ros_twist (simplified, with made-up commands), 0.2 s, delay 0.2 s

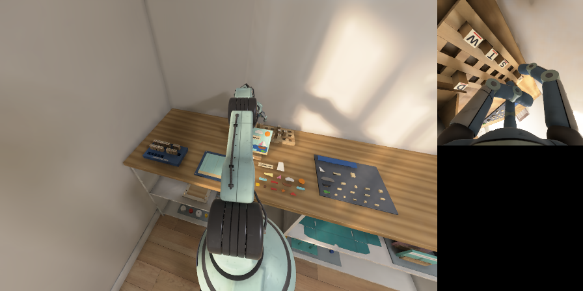R -32 -773 93, -49 -31 -82, -74 -34 58, 36, tips 0 28 102, 21 12 147, -21 12 147. Base. Head -73 46. Camera -8 133 728, 20 -67 -72, -96 -28 0

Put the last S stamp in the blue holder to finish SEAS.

twist: {linear: {x: -0.001, y: 0.001, z: -0.078}, angular: {x: 0.00, y: 0.00, z: 0.00}}
gripper: {position: 0.036}
thumb: {thumb_x: 0.000, thumb_y: 0.000, thumb_z: 0.000}
index: {index_x: 0.000, index_y: 0.000, index_z: 0.000}
middle: {middle_x: 0.000, middle_y: 0.000, middle_z: 0.000}
cmd_vel: {linear: {x: 0.000, y: 0.000}, angular: {z: 0.00}}
head: {pan: 0.00, tilt: 0.00}
